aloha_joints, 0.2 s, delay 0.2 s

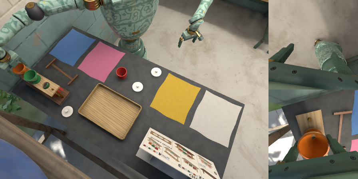R joints 81 96 -81 45 -117 105 -124, 217 -798 206, 1 0 -100, -64 77 0, 76. L joints 40 73 -54 127 98 -101 81, 343 332 85, 0 0 -100, 0 -100 0, 110. Torso joints 342. Base. Camera 935 -290 1035, -37 12 -92, 35 93 -2
[0.696, 1.275, -0.934, 2.213, 1.718, -1.761, 1.417, 1.00, 1.417, 1.680, -1.407, 0.784, -2.044, 1.830, -2.170, 0.69, 0.342, 0.000, 0.000, 0.000]

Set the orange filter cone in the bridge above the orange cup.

[0.696, 1.275, -0.934, 2.213, 1.717, -1.761, 1.417, 1.00, 1.415, 1.680, -1.405, 0.781, -2.048, 1.836, -2.170, 0.66, 0.342, 0.000, 0.000, 0.000]
